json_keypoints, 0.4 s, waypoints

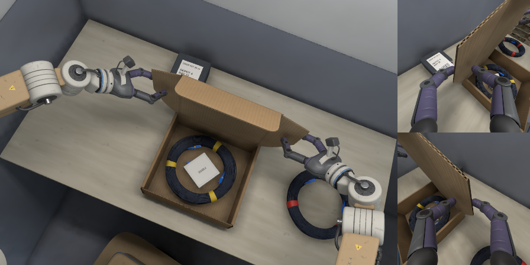R 674 -133 1045, 40 75 -53, 81 -55 -18, 29, tips 0 -23 146, 0 22 147. L 604 248 1045, 63 -57 -52, -57 -80 18, 29, tips 0 23 146, 0 -23 147. Base. Camera 253 -13 1864, 34 11 -93, 53 -85 9
{"right": {"points": [626.3, -223.4, 1108.2, 653.9, -119.6, 1049.3, 694.0, -146.9, 1040.6], "thumb": [0.0, -23.3, 146.1], "index": [0.0, 22.5, 146.7]}, "left": {"points": [527.9, 316.8, 1107.9, 589.4, 228.4, 1049.4, 617.8, 267.9, 1040.5], "thumb": [0.0, 23.5, 146.1], "index": [0.0, -22.6, 146.7]}, "base": [0.0, 0.0, 0.000]}

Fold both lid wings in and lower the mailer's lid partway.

{"right": {"points": [626.1, -223.5, 1108.4, 660.4, -124.4, 1048.0, 686.9, -142.3, 1042.2], "thumb": [0.0, -14.2, 146.1], "index": [0.0, 13.9, 146.7]}, "left": {"points": [527.7, 317.0, 1108.1, 593.9, 235.3, 1048.1, 612.8, 261.5, 1042.2], "thumb": [0.0, 14.3, 146.1], "index": [0.0, -14.0, 146.7]}, "base": [0.0, -0.1, 0.000]}
